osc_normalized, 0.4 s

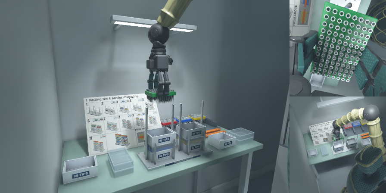R 622 -157 323, 0 -1 -100, -91 41 -1, 73. Base. Camera 216 389 423, 65 -74 -18, -75 -66 0

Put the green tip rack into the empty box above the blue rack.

[0.001, 0.000, -0.180, 0.000, 0.000, 0.000, -0.10, 0.000, 0.000, 0.000]
